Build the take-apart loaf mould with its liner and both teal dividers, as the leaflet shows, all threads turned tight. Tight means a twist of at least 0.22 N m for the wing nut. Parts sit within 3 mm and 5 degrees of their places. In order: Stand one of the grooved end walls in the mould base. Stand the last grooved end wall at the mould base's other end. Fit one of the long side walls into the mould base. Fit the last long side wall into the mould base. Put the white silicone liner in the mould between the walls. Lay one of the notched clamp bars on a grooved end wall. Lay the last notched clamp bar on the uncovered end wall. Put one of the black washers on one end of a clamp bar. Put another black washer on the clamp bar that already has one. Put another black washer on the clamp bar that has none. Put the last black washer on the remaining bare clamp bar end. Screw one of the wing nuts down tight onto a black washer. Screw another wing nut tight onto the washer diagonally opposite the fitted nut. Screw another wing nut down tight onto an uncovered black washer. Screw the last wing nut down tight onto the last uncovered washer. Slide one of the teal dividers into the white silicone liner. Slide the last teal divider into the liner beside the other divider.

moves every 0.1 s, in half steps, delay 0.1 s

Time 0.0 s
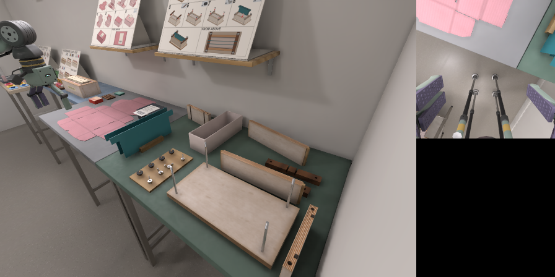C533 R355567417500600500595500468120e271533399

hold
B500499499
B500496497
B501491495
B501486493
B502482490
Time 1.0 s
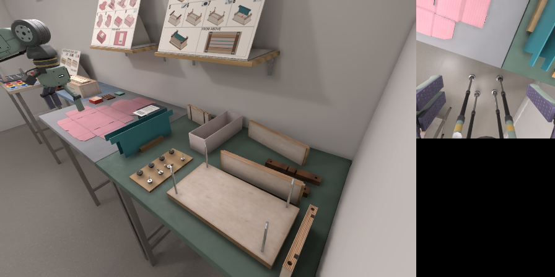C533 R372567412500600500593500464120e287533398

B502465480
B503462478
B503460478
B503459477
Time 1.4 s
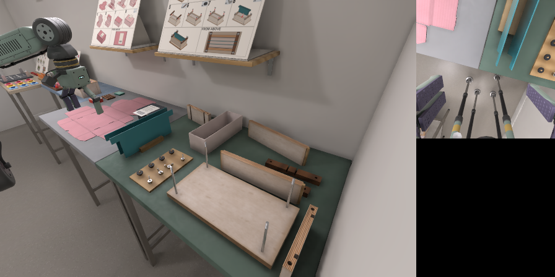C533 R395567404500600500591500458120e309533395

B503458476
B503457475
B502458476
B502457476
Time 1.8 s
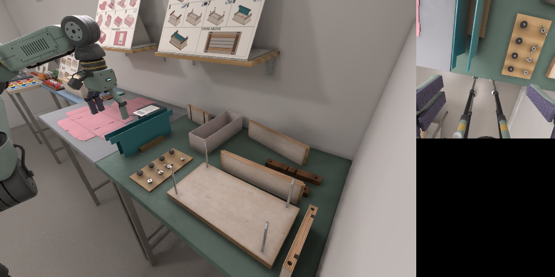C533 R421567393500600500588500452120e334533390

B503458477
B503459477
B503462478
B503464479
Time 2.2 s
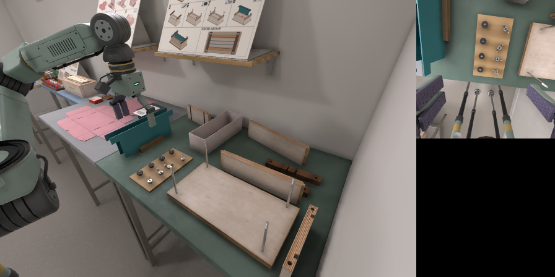C533 R446567379500600500584500446120e359533383

B502467481
B502469483
B502472484
B502477487
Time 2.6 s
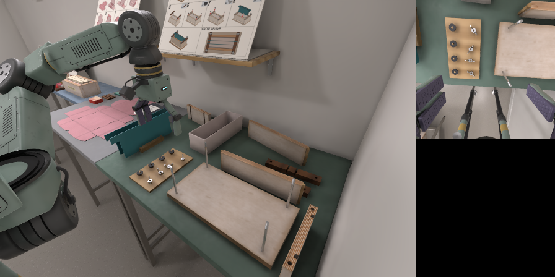C533 R465567367500600500580500441120e380533375

B501480488
B501485491
B501489494
B501493496
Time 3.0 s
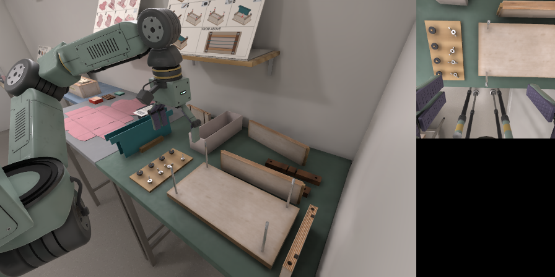C533 R477567359500600500578500438120e391533371

hold
hold
hold
hold
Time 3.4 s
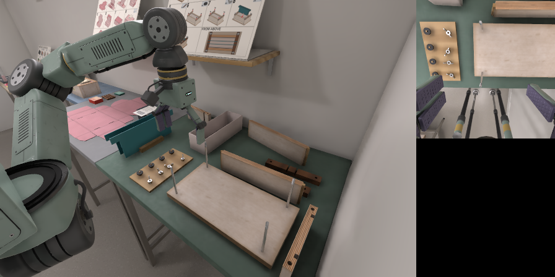C533 R479567358500600500578500437120e394533370

hold
R499504511502496501460
R500508524505490503460
R501514545513484506460
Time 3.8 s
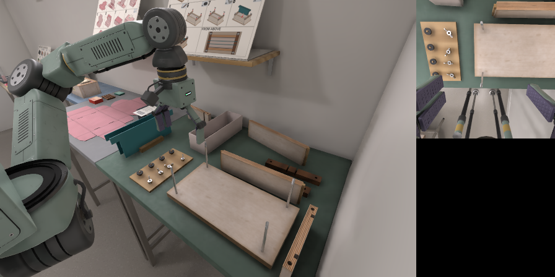C533 R479567359500600500579501438120e394533370

R504522568518476508460
R504530590522468510460e515488500
R503536607529460509460e525504514
R504538614534458507460e527502513
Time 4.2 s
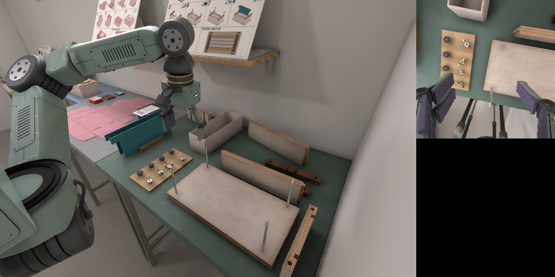C533 R480571370494599510586510451096e396530369

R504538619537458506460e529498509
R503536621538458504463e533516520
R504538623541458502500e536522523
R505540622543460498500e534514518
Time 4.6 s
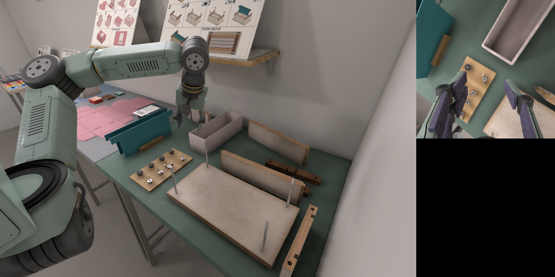C533 R480579395481594529596524484060e403532373

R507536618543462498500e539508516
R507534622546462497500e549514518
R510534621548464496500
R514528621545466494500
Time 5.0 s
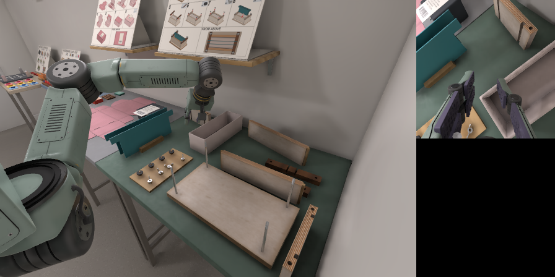C533 R481589425468580551594522526036e412535377

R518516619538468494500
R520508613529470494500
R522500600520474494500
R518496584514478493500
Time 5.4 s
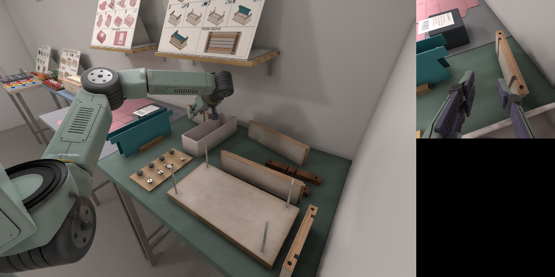C533 R484593451455566560584508553036e428542382

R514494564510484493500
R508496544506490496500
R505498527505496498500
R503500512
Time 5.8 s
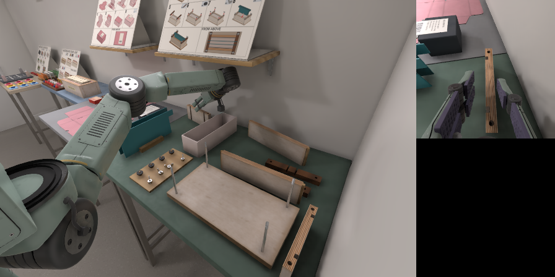C533 R487592466449564558576502565036e442548383

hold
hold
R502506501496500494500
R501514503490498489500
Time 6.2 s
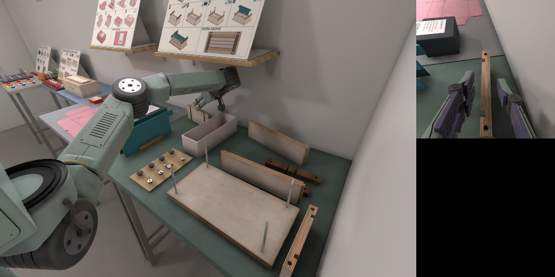C533 R487592468449563559576500565036e442549383

R498528504480500482500
R498538504472502476500
R496538505470500475500
R496532505473500477500
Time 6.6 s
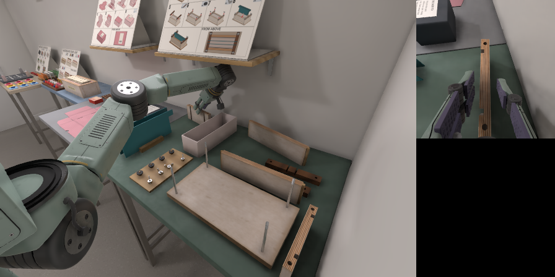C533 R487598468458577549576500565036e441552384

R499522502482500483500
R499510502489500490500
R500504500
R500502500498500499464
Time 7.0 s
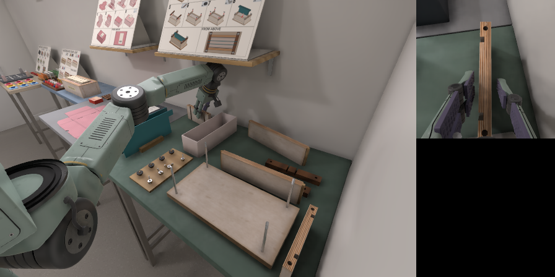C533 R487603469469588536575500566036e440555385

hold
hold
hold
hold
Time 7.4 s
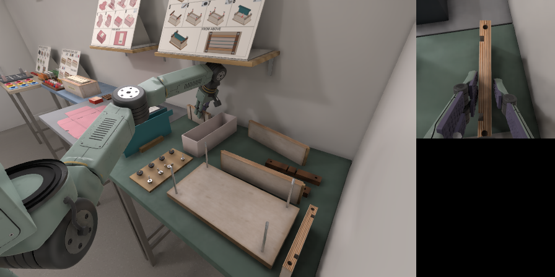C533 R487603469469588535575500566021e440555385

hold
hold
hold
hold
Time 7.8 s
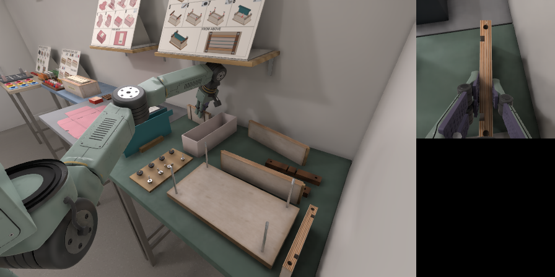C533 R487603469469588535575500566017e440555385

hold
R501492498502500501500
R499482497505502504500
R499476493515502511500
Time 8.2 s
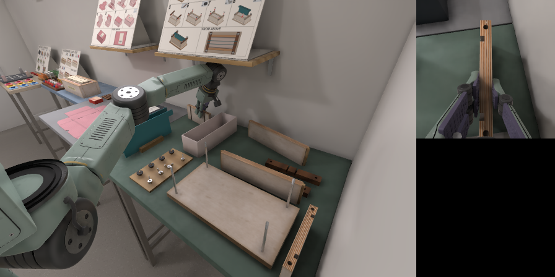C533 R487603469469588535575500566017e440555385

R499476488526504521500
R499476482533506529500
R498474477536506532500e489478495
R499470473537508535500
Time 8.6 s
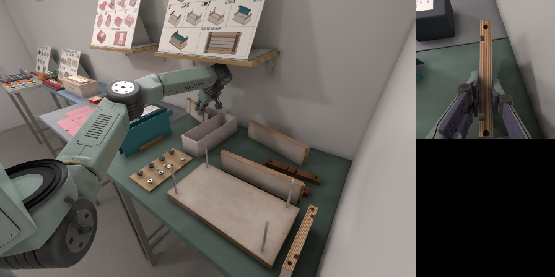C533 R486597467459575551578500563017e437550384

R498470471537508535500
R498464462533508533500
R500458453525510527500
R502448439508514517500
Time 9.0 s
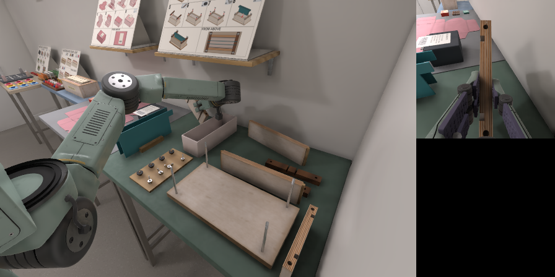C533 R486592461448549570581503558017e436544382

R501442426489516504500e457446478
R504444420473518492500e435470488
R507454419461520484500e429484491
R513464411461524484500e438480487
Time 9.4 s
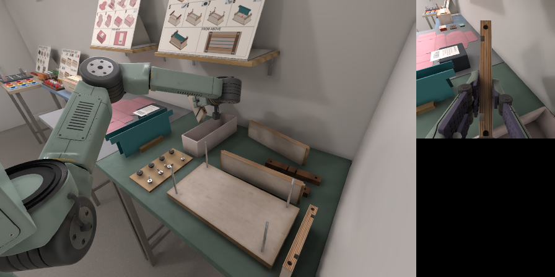C533 R487579444456546577588509546017e427535378

R520468399465526486500
R527474395467526489500
R529480399470526493500
R532484402474526494500
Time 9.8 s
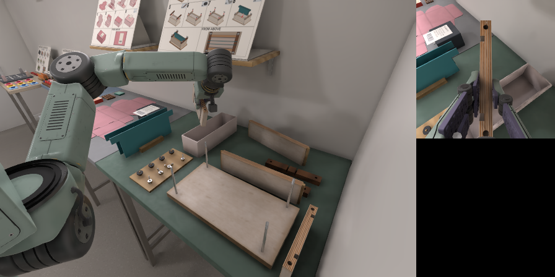C533 R491572423476569568596509525017e416530375

R536484404475526493500
R536486404475524493500e504510506
R538490405477524494500
R540494404478526494500
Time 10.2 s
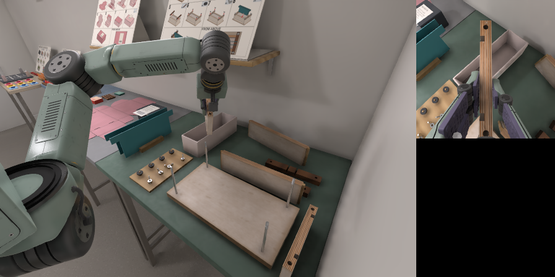C533 R498569401492582557600507505017e414530375

R541496402481526493500
R538500403484526492500
R541502402485528493500
R541500402486528491500
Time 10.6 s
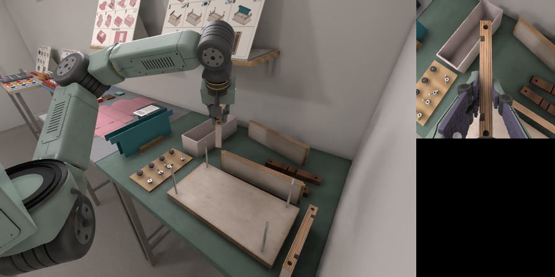C533 R507568381505588547599502485017e418532376

R542496400487528490500
R540496404489526490500
R543494403491526491500
R540496404496526494500
